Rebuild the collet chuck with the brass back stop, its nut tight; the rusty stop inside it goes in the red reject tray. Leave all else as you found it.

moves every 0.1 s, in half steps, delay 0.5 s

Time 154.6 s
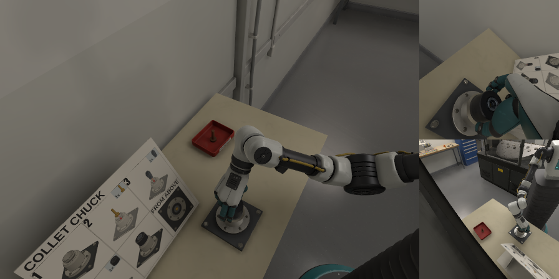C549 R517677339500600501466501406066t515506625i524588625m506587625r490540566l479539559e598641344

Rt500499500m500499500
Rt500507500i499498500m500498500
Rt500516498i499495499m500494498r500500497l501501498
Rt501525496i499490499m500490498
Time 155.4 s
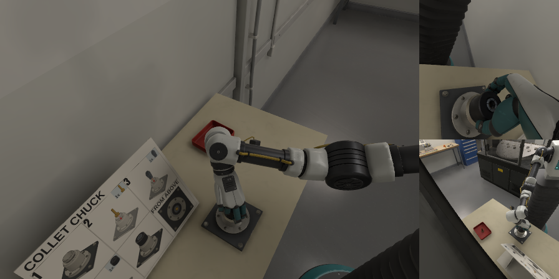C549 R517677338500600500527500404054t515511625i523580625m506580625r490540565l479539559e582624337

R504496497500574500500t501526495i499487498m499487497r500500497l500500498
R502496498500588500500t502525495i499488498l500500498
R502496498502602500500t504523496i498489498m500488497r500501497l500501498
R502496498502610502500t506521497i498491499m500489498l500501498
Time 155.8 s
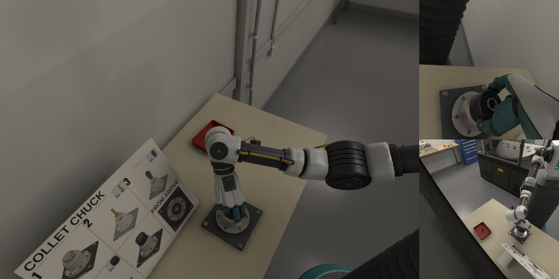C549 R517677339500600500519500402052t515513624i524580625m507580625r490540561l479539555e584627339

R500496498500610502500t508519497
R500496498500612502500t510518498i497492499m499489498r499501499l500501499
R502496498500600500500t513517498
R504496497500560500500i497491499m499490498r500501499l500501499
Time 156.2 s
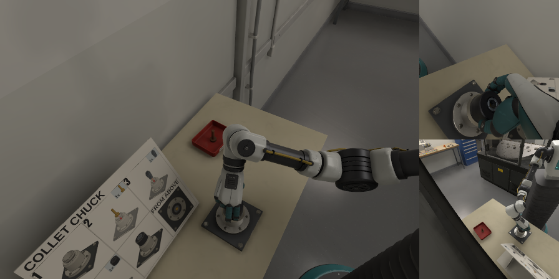C549 R517677338501600501460501408052t510513624i525579625m506581625r490540558l479540553e599642344

Rt513519498i497490499r500502499
Rt510521497i498489499m499489497
Rt510522497m499488497
R502498498500504500500t510523496i498488498
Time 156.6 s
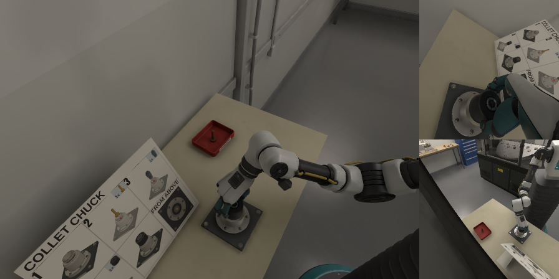C549 R517677339500600500409500458052t510513624i525580625m506581625r490541557l478541551e612653339

R502498498500536500500
R502498496500578498500
R504496497502576500500
R502496496502544500500
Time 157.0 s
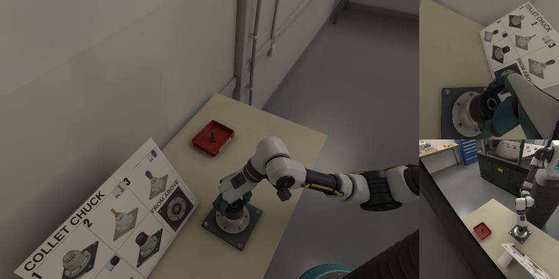C549 R517677339500600500406500466052t513513624i525580625m506581625r490543556l478542551e613654337

hold
R503496504t506521497i497490499
hold
Rt504513498i498494499m500491498
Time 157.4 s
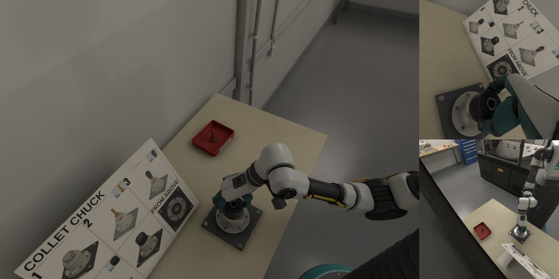C549 R517677338500600499400500502052t515514624i525579625m506581625r490543556l478542551e614656327

R504496502502506500500t501503500i500498500m500498500
Rt500499500i500501500m500501500
R504498502t499497500i500503500m499503500
Rt499493500i500506500m499506500r500499501l500500501
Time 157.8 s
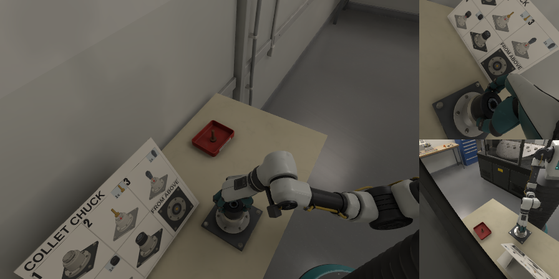C549 R517677338500600499400500507052t517514624i525579625m506582625r490543556l478542551e615656326

R502498500500502500500t498489500i499510500m500511500r500498504l500498504
Rt499492500i499509500m500506500r500499503l500499503
R500496496t499496500i499504500m501502500r500498506l501498505
Rr500499504l501500503
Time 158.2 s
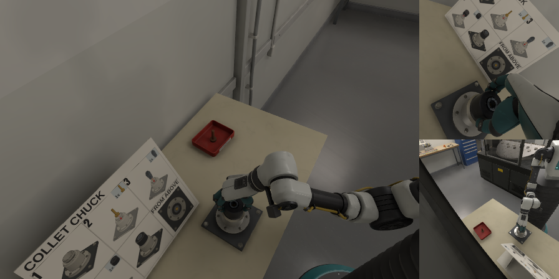C549 R517677338500600500400500509056t517512624i525582625m506584625r490543556l478542551e615657325

Rt500501500l500500503
Rt500501500r500500502l500500502
Rr500500502
R502498500r500500502l500500502
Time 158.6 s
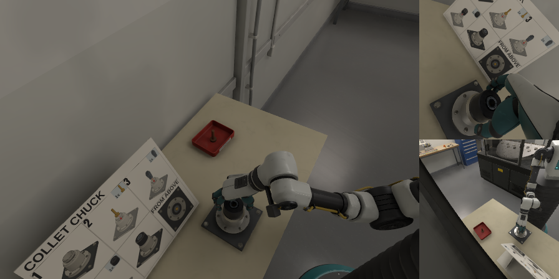C549 R517677339500600500401500510074t515503624i524592625m506592625r490541560l478540554e615657325

Rr500500502
Rl501500501
hold
hold
R500474498t500491500i500508500m500508500l500499500
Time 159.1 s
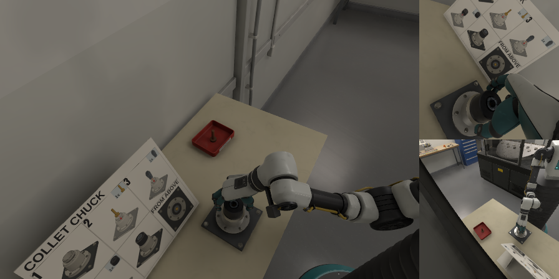C549 R517677339500600500401500510073t515503624i524591625m507591625r490540564l478540558e615657325

R502450498t500489500i499508501m500511500
R509424505503500508500
R520416515506502519500i500504500
R538420537511504529500
R552436555512504536500
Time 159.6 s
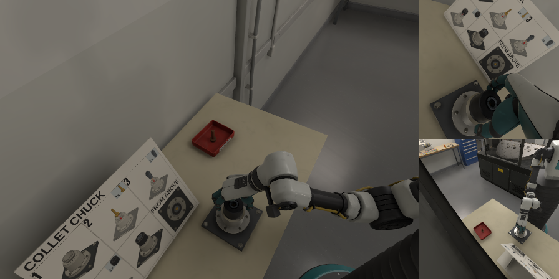C549 R517677339500600500401500510073t515503624i524591625m507591625r490540566l479540559e614656325

R561452566512504536500
R561464566508502531500
R550476554507502523500
R539484541506500519500
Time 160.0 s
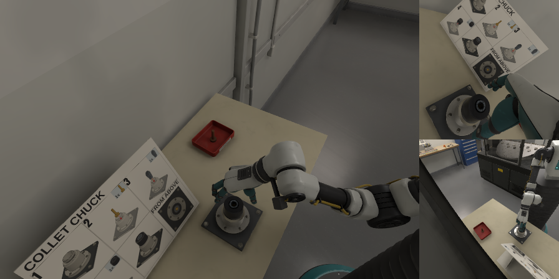C549 R519662341491600503401491511094t515492624i524601626m507601626r490540566l479539559e617657329

R522490521
R507496505502500504500
hold
hold
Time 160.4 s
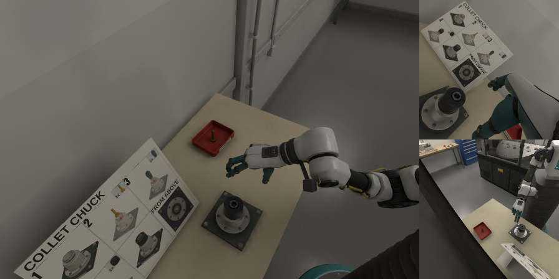C549 R530653355469594510406467512095t515492624i524602626m507602625r490540566l479539559e636658350

hold
hold
hold
hold
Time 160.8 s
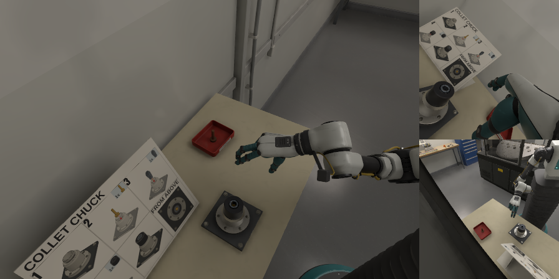C549 R533652359462592512409461511095t515492624i524602626m507602625r490540566l479539559e643656357

R498498498
hold
hold
hold
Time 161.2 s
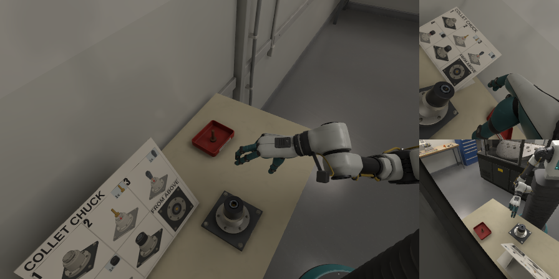C549 R533652359462592512409461511095t515492624i524602626m507602625r490540566l479539559e643656357

hold
hold
hold
hold
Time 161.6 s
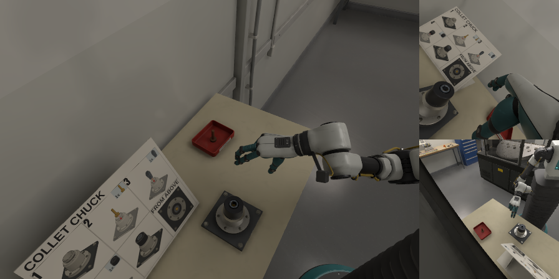C549 R533652359462592512409461511095t515492624i524602626m507602625r490540566l479539559e643656357

hold
hold
hold
hold
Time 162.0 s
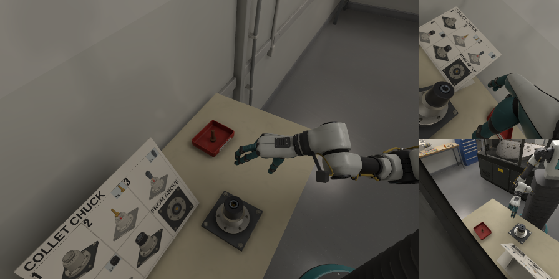C549 R533652359462592512409461511095t515492624i524602626m507602625r490540566l479539559e643656357

hold
hold
hold
hold
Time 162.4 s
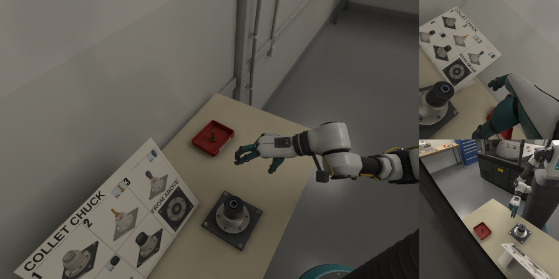C549 R533652359462592512409461511095t515492624i524602626m507602625r490540566l479539559e643656357

done
